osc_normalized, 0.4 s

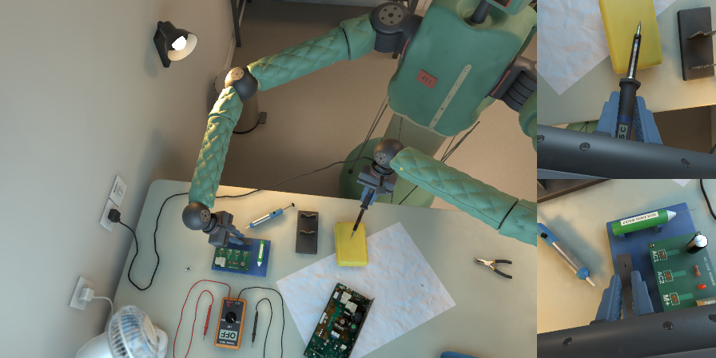R 905 -302 38, -26 51 -82, 89 45 0, 14. L 572 -5 139, 31 5 -95, 16 -99 0, 20. Base. Camera 1157 41 1257, -36 -29 -89, -58 82 -3

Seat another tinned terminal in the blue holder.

[-0.001, -0.002, -0.002, 0.002, 0.002, 0.014, 1.00, 0.000, 0.000, 0.000, 0.000, 0.000, 0.000, 1.00, 0.000, 0.000, 0.000]
